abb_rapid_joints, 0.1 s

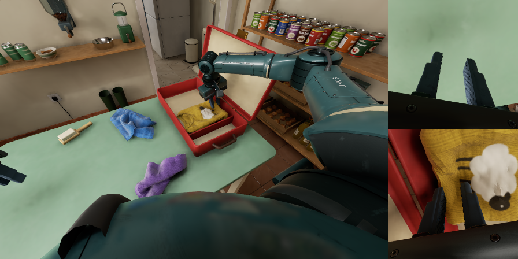R joints 84 51 -96 80 75 -86 -149, 526 -384 70, 1 -26 -97, 0 97 -26, 20. L joints 75 61 -72 101 87 -93 17, 459 305 137, 0 -8 -100, -36 -93 8, 28. Torso joints 379. Base. Head -29 49. Camera 98 -37 504, 58 -32 -75, -48 -88 0
T_ROB_R: MoveAbsJ [84.1,51.0,-96.2,80.0,75.1,-86.0,-149.2], vmax, fine, tool0;
T_ROB_R: g_MoveTo 20.4;
T_ROB_L: MoveAbsJ [74.6,61.1,-71.7,100.7,87.5,-93.1,17.4], vmax, fine, tool0;
T_ROB_L: g_MoveTo 28.5;
Set_torso [378.9];
Set_base [0.0,0.0,0.0];
Set_head [-28.6,48.7];

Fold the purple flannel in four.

T_ROB_R: MoveAbsJ [85.3,51.5,-95.3,81.0,75.8,-87.5,-149.4], vmax, fine, tool0;
